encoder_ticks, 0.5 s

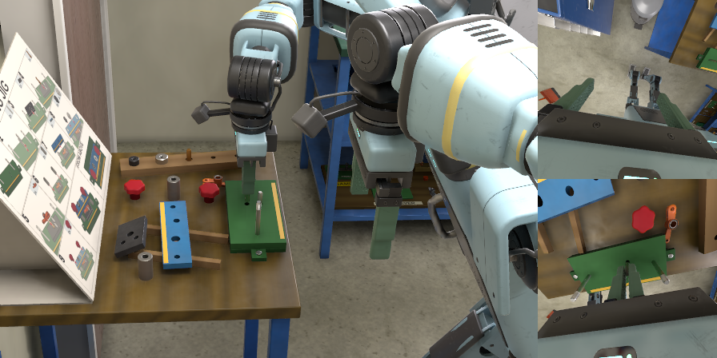R joints 116 57 -97 131 -95 85 74, 382 -230 63, 0 -1 -100, 0 -100 1, 7. L joints 13 129 55 130 -38 90 -116, 285 230 335, 0 0 -100, 0 -100 0, 110. Torso joints 412. Base. Camera 486 960 876, -10 -83 -56, -100 9 5
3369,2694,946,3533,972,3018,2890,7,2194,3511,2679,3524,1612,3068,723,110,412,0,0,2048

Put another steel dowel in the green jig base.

3361,2696,942,3530,961,3012,2886,0,2195,3511,2679,3524,1612,3068,723,110,412,0,0,2048
